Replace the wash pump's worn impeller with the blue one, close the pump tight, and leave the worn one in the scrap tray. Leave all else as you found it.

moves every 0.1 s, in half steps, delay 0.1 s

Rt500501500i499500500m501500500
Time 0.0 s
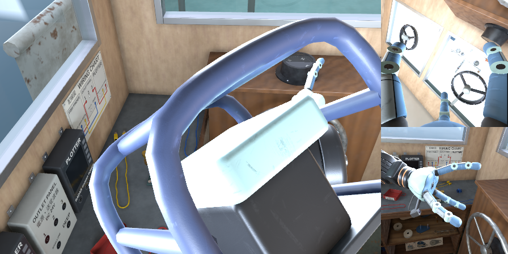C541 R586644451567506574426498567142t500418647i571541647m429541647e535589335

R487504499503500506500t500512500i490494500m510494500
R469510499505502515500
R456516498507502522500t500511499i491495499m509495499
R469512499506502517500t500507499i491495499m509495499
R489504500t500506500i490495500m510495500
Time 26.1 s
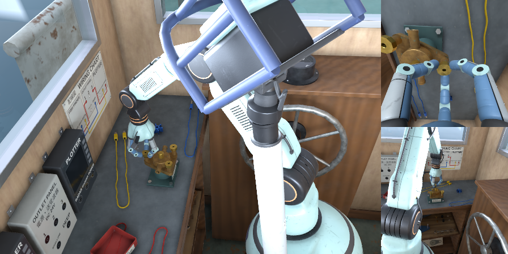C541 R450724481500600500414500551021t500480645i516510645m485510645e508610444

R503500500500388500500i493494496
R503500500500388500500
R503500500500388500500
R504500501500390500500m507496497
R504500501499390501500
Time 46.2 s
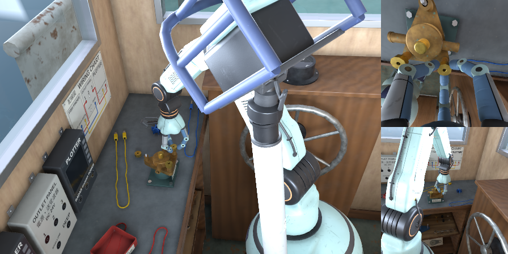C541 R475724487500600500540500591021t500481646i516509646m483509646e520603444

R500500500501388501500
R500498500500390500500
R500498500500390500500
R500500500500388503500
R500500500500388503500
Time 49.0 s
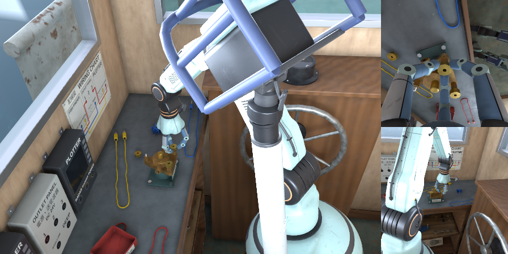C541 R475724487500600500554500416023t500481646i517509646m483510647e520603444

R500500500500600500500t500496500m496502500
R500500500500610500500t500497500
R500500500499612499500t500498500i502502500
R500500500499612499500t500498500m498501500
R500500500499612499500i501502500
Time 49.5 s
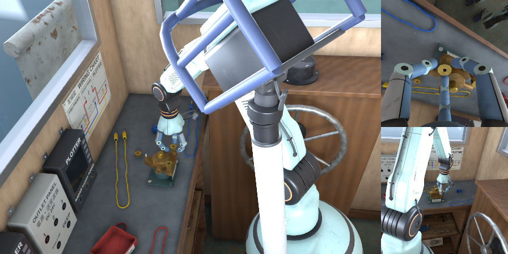C541 R475724487500600500472500404032t500476646i521511646m479512647e520602444

R500500500500610500500
R500500500500610500500
R500500500499610499500
R500500500499612499500
R500500500499612499500
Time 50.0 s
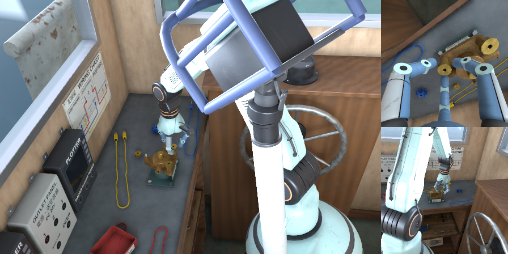C541 R475724487500600500403500476035t500475646i522513646m478513647e520602444

R500500500499612499500
R500500500500610500500
R500500500501610499500
R500500500499612499500
R500500500499612499500
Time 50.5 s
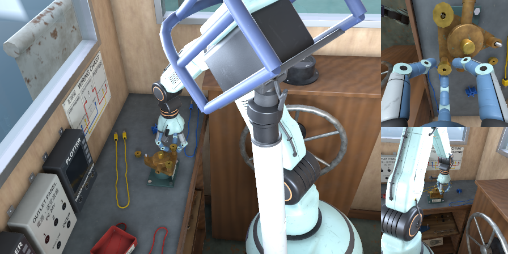C541 R475724487500600500430500571035t500475646i522513646m478513647e520602444

R500500500500610500500
R500500500500610500500
R500500500499610499500
R500500500499610499500
R500500500500610500500
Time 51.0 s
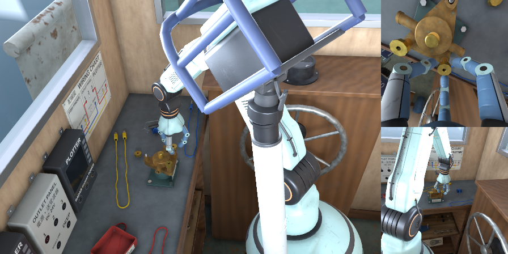C541 R475724487500600500526500597035t500475646i522513646m478513647e520603444

R500500500500614500500
R500500500499610499500
R500500500499612499500t500501500i498499500m503498499
R500500500500610497500t500505499i494496498m508495497
R500500500500612497500t500501500i498499500m503498499
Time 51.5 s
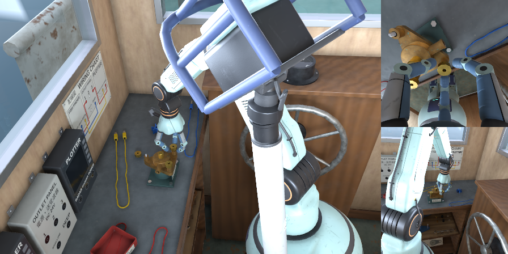C541 R475724487500600500596500527035t500475646i522513646m478513647e520603444

R500500500500612500500t500504499i495497498m505497498
R500500500500586500500t500503501i498499501m497501501
R500500500500540500500
Rt500503501i503502502
Rt500500499i500501500m500500501
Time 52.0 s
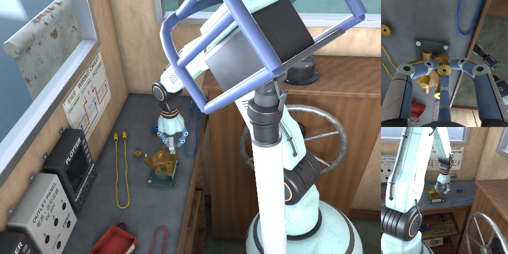C541 R475724487500600500586500449025t500480646i517510646m481511646e520602444

R500500500500472500500t500503498i495497498m505497498
R500500500500430500500t500504498i493496497m507496498
R501500499500400500500t500505498i493496497m507496497
R501500499501392501500t500506498i494496497
R500500500501390501500t500507497i493495496m507497497
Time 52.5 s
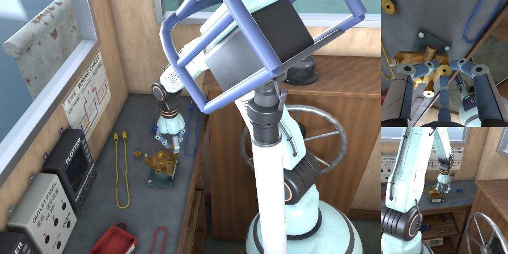C541 R475724487500600500600500491022t500481646i516510646m483509645e520603444

R500500500500388500500t500508497i492495496m508497497
R501500499500390500500
R501498499501388501500t500507497
R501498501501390501500i492494496
R501500501500390500500
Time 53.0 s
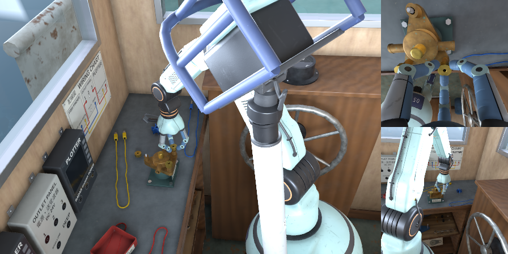C541 R474724487500600500558500582021t500481646i515509646m483509645e520602443

R501500501500390500500
R501500501499388501500
R501500501499388501500
R500500500501390501500
R500498500501390501500
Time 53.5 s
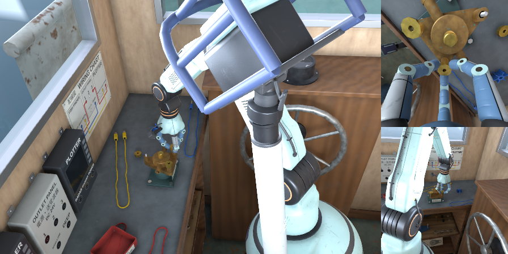C541 R475724487500600500459500591021t500481646i516509646m483509645e520603444

R500498503500390500500
R500500503500388500500
R499500501501388501500
R500500500501388501500
R500500500500390500500
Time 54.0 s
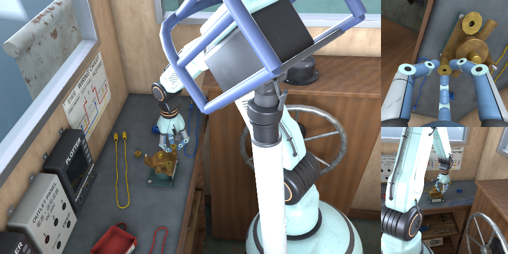C541 R475724487500600500401500511021t500481646i516509646m484509645e520602444

R499500501500390500500
R499500501500388503500
R500500500500390503500
R500500500500390500500
R499500499500388500500
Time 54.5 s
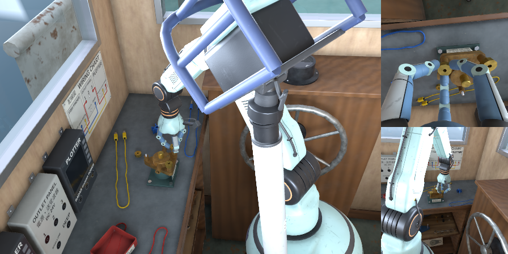C541 R475724487500600500439500421021t500481646i516509646m483509646e520602444

R499500499501388501500
R500500500501388501500
R500500500501390501500
R500500500500414500500
R500500500500458500500
